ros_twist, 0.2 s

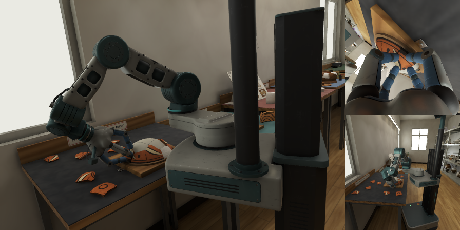R 411 31 58, -32 -69 -65, 91 -42 0, 37, tips 0 -25 155, 25 0 155, 0 30 156, -24 0 155. Base. Camera -159 677 371, 47 -86 -22, -88 -46 -11

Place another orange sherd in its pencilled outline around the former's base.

twist: {linear: {x: 0.003, y: 0.001, z: 0.002}, angular: {x: 0.00, y: 0.00, z: 0.00}}
gripper: {position: 0.022}
thumb: {thumb_x: 0.000, thumb_y: -0.085, thumb_z: 0.024}
index: {index_x: 0.097, index_y: 0.000, index_z: 0.032}
middle: {middle_x: 0.000, middle_y: 0.087, middle_z: 0.027}
ring: {ring_x: -0.097, ring_y: 0.000, ring_z: 0.030}
cmd_vel: {linear: {x: 0.000, y: 0.000}, angular: {z: 0.00}}
